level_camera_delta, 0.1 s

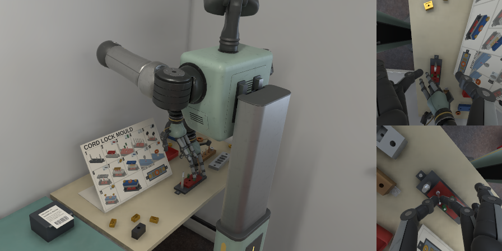R 107 945 1480, 23 97 -5, 21 -10 -97, 0, tips 0 -10 145, 23 77 145, 0 8 146, -23 77 145. L -2 785 1344, 0 100 0, -81 0 59, 66, tips 0 43 145, 23 -102 129, 0 -41 147, -23 -98 133. Base. Camera 1018, 3 44 90, 100 -8 0

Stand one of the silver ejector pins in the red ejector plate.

R499502499t500510496i500500500m500485492r500500500 L500500500500500500501t500501500i500500500m500500500r500496496 B500500500
